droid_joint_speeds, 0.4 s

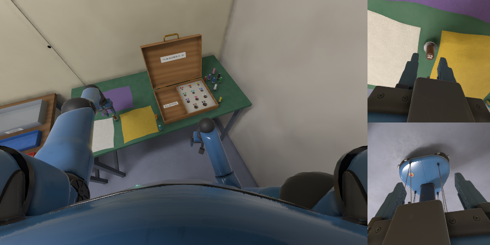R joints -21 -4 117 0 -113 21, 377 -99 131, 0 0 -100, 0 -100 0, 94. L joints 29 60 7 0 -67 -8, 614 510 96, 0 0 -100, 36 -93 0, 38. Torso joints 816. Base. Head 0 60. Camera 97 0 875, 50 0 -87, 0 -100 0

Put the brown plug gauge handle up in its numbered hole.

[0.00, 0.01, 0.02, 0.00, -0.03, 0.00, 0.00, 0.00, 0.07, -0.13, 0.00, 0.06, 0.00, 0.60, -0.022, 0.000, 0.000, 0.000, 0.00, 0.00]
